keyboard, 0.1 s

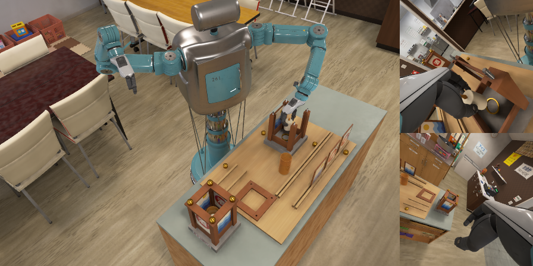R -347 746 984, 1 100 -1, 42 -1 -91, 20, tips 15 22 124, 15 71 126, 7 43 74. L 349 1130 1110, 6 100 -6, 85 -2 52, 31, tips 15 -22 124, 21 -69 125, 4 -68 125. Base. Camera 2101, -7 73 68, 100 10 0

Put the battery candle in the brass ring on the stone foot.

L> f16 x15
